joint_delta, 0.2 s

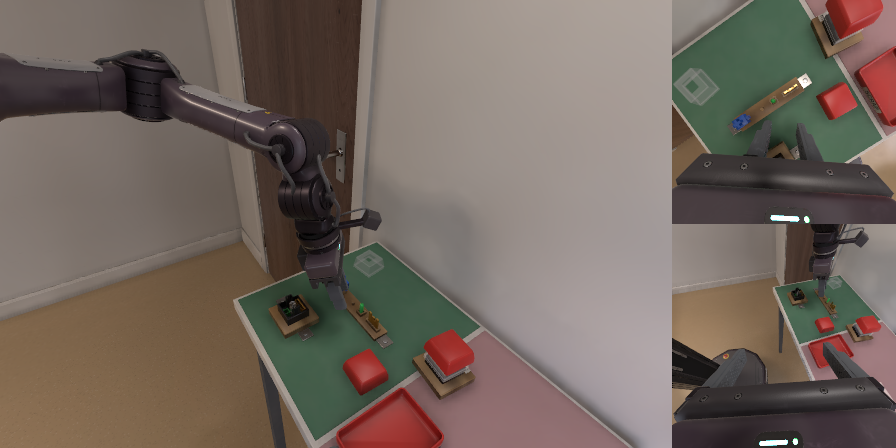R joints 17 89 -27 136 -43 20 -129, 359 -138 220, 12 75 -65, 99 -7 11, 110. L joints 76 41 -90 92 -67 -17 -70, 550 154 82, 25 -10 -96, -45 -89 -2, 35. Torso joints 808. Camera 373 -240 529, 32 76 -56, 93 -37 2

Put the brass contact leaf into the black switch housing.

R500501500500500500500500 L505469494475499474590500
